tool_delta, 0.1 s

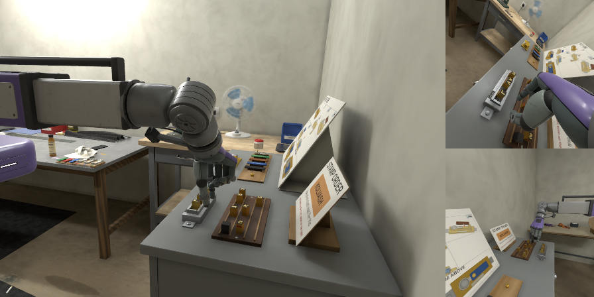R -18 247 556, 4 100 -2, 31 0 95, 10, tips 15 27 122, 16 68 123, 6 36 87, -8 31 78, -18 32 70. Base. Camera 1260, 1 24 97, 100 -4 0

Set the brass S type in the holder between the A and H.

R452482503500503504501t500500500i500500500m500499499r500500499l500500500 B500500500
